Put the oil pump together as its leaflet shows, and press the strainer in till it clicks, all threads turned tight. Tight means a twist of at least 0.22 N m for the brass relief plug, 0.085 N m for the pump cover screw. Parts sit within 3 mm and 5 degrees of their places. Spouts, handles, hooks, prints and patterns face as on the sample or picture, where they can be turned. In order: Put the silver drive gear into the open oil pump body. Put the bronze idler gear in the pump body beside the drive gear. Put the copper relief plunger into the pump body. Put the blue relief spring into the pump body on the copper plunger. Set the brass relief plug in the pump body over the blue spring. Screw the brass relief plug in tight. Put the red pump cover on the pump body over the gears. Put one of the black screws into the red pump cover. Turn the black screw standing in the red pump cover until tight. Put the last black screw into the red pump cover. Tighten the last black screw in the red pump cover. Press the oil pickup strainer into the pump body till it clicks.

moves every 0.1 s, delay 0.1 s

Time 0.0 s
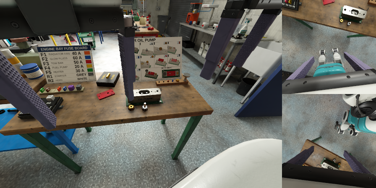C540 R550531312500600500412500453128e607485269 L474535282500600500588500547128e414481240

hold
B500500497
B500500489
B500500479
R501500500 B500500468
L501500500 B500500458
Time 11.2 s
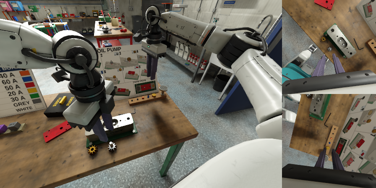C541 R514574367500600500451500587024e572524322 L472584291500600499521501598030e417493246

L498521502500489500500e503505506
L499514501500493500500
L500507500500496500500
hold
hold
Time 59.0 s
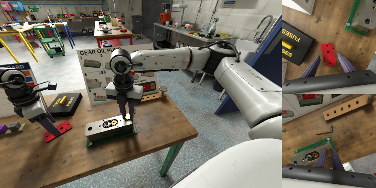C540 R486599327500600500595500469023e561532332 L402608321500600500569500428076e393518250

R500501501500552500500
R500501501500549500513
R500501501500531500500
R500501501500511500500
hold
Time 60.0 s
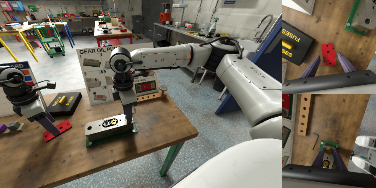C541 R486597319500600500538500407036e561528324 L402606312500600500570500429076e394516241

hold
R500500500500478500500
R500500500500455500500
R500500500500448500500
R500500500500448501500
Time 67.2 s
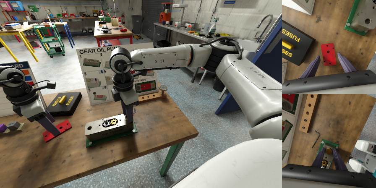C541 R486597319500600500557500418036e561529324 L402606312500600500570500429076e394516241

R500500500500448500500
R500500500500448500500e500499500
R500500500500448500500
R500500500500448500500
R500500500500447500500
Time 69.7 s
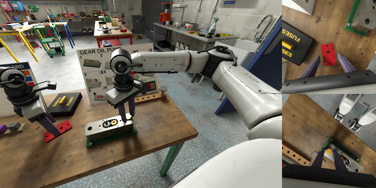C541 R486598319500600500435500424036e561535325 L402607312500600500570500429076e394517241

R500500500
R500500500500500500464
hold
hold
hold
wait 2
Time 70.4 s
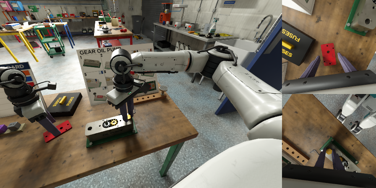C541 R486598319500600500438500422023e561535325 L402607312500600500570500429076e394517241

R500500500500504500500
R500500500500522500500
R500500500500541500500
R500500500500550500500
R500500500500551500500
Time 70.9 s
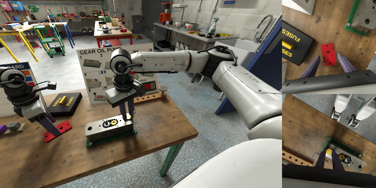C541 R486598319500600500416500446023e561535325 L402607312500600500570500429076e394517241

R500500500500551500500e502497500
R500500500500552500500
R500500500500552500500
R500500500500551500500
R500500500500551500500
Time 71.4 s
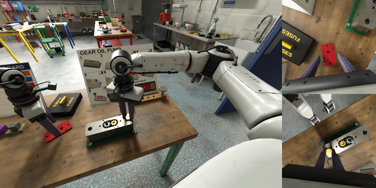C540 R486600327500600500409500542023e561535332 L402608321500600500569500428076e393518250

R500500500500551500500e501497500
R500500500500551500500
R500500500500551500500
R500500500500552500500
R500500500500552500500e500495499
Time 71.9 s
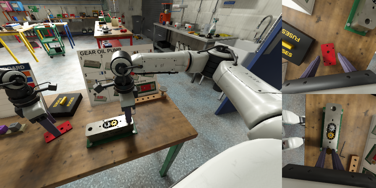C540 R486600327500600500484500599023e561535332 L402609321500600500569500428076e393518250

R500500500500551500500
R500500500499551500500
R500500500500551500500
R500500500500552500500
R500500501500552500500
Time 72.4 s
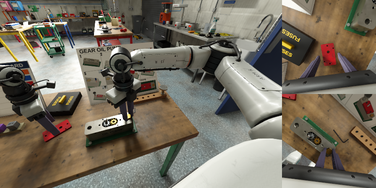C541 R486597319500600500573500569023e561530325 L402606312500600500570500429076e394516240

R500500501500550500500
R500500501500541501500
R500500501500532500500
R500500501500523500500
R500500501500516501500
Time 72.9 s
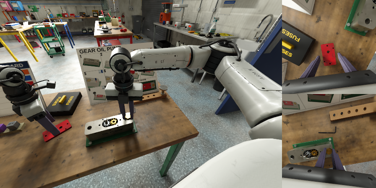C541 R486597319500600500600500492023e561530325 L402606312500600500570500429076e394516241

R500500501500511500500
R500500501500507500500
hold
hold
hold
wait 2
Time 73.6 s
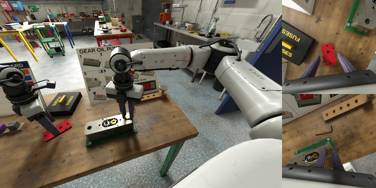C541 R486597319500600500597500476023e561530325 L402606312500600500570500429076e394516241

R500500501500503500514
hold
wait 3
R500500499
hold
hold
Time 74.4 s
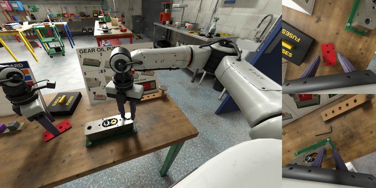C541 R486597319500600500597500474037e561530325 L402606312500600500570500429076e394516240

hold
R501496504 L500504500
R502492509500501500483 L500509500
R504492518500505500500 L500512500
R506494527500510500500 L500512500
R507497534500513500500 L500510501
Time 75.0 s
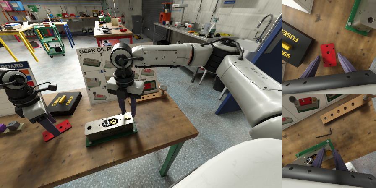C541 R487595323500600500596500471037e562529324 L402609312500600500570500429076e394518241

R508499539500515500500 L500508501
R510500542500516500500
R510500542501517500500
R509502541501517500500 L500500500
R508505539501516500500
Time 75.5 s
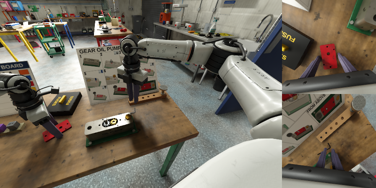C541 R492594345500600499583500444020e564530324 L402613312500600500570500429076e394519242

R507510534501514500500
R505514526501512500500
R503514515501507500500
R501512507501504500500
R500507502
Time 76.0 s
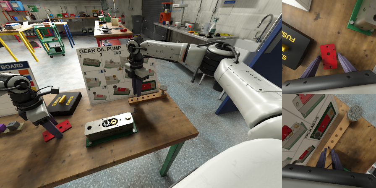C541 R496599361500600499567499426020e561532325 L401613312500600500570500429076e394519242

hold
hold
L500500500500500500460
L500500500500500500460
L500500500500500500460
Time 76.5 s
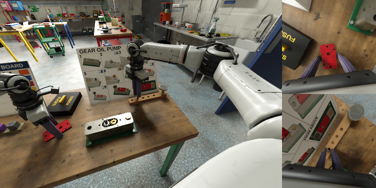C541 R496601361500600500566500425020e561533325 L401613312500600500570500429076e394519242

L500500500500500500460
L500500500500500500490
L500500500500500500490
L500500500500500500490
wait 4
L500494500
L500487500
L500483500500504500500
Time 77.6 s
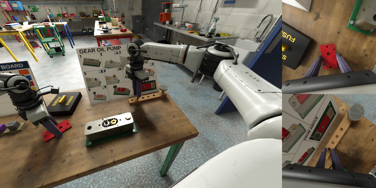C541 R496601361500600500566500425020e561533325 L401612312500600500570500429060e394519242

L500482500500509500500
L500483500500513500500
L500485500500516500500
L500485500500518500500
L500485500500518500500
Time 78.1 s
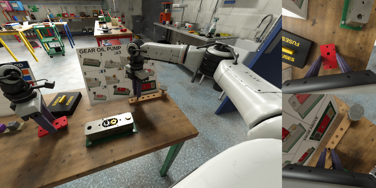C541 R496601361500600500566500425020e561533325 L402603312500600500555500417060e394516240

L501486500500518500500
L501486501500518500500
L502486500500518500500
L503485500500518500500
L505486500500518500500
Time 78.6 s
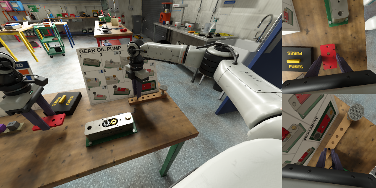C541 R496601361500600500566500425020e561533325 L402595312500600500523500403060e394514239

L506487501500518500500
L508488500500518500500
L510489500500518500500
L511491500500518500500
L512492500500518500500
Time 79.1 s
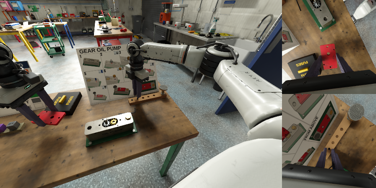C541 R496601361500600500566500425020e561533325 L406588312500600500488500401060e394511238

L513493500500518500500
L514495500500518500500
L514497500500517500500
L514498500500518500500
L514499500500518500500e504497503
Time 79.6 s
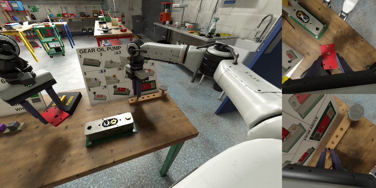C541 R496601361500600500566500425020e561533325 L413585312500600500454500411060e396511239

L514499500500518499500
L514499500500518499500
L514500500500518500500
L514499501500518500500
L514499500500518500500
